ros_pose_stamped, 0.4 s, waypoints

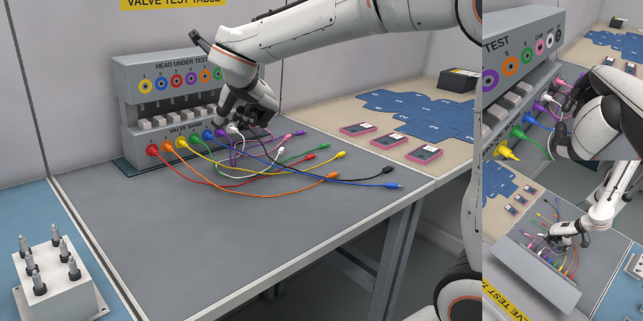R 692 42 966, 48 15 -87, 30 -95 0, 8, tips 24 45 155, 25 89 156, 9 61 105, -14 57 94, -30 56 85. Base. Camera -83 459 1312, 77 -45 -45, -50 -87 1
pose: {position: {x: 0.6922, y: 0.0420, z: 0.9659}, orientation: {x: -0.954, y: -0.149, z: -0.256, w: 0.040}}
gripper: {position: 0.0084}
thumb: {thumb_x: 0.0239, thumb_y: 0.0453, thumb_z: 0.1548}
index: {index_x: 0.0250, index_y: 0.0885, index_z: 0.1565}
middle: {middle_x: 0.0086, middle_y: 0.0614, middle_z: 0.1051}
ring: {ring_x: -0.0139, ring_y: 0.0571, ring_z: 0.0941}
little: {little_x: -0.0304, little_y: 0.0556, little_z: 0.0846}
base: {forward: 0.0000, left: 0.0000, turn_left: 0.000}

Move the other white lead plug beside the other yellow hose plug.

pose: {position: {x: 0.6936, y: 0.0350, z: 0.9719}, orientation: {x: -0.952, y: -0.172, z: -0.248, w: 0.053}}
gripper: {position: 0.0104}
thumb: {thumb_x: 0.0249, thumb_y: 0.0433, thumb_z: 0.1548}
index: {index_x: 0.0250, index_y: 0.0905, index_z: 0.1565}
middle: {middle_x: 0.0084, middle_y: 0.0616, middle_z: 0.1054}
ring: {ring_x: -0.0139, ring_y: 0.0571, ring_z: 0.0942}
little: {little_x: -0.0298, little_y: 0.0556, little_z: 0.0841}
